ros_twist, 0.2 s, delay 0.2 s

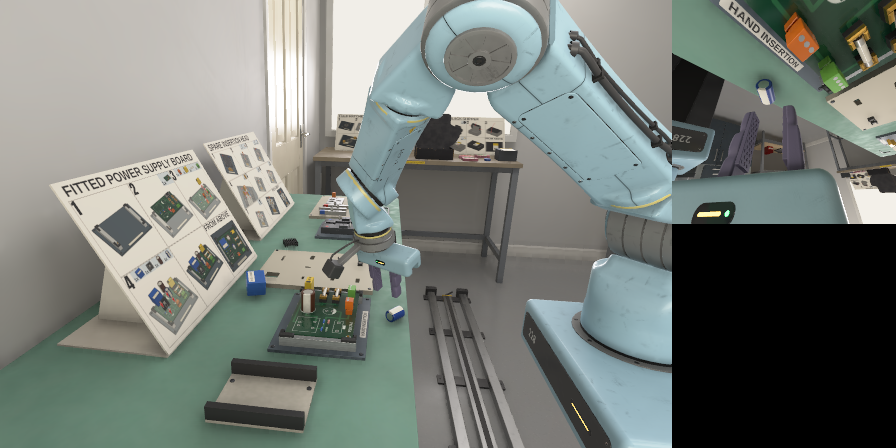R 436 -105 63, -15 -23 -96, 83 -55 1, 29. Camera 433 580 383, 12 -95 -29, -99 -13 2

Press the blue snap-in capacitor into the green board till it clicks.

twist: {linear: {x: -0.008, y: -0.004, z: -0.013}, angular: {x: -0.10, y: 0.04, z: -0.05}}
gripper: {position: 0.029}
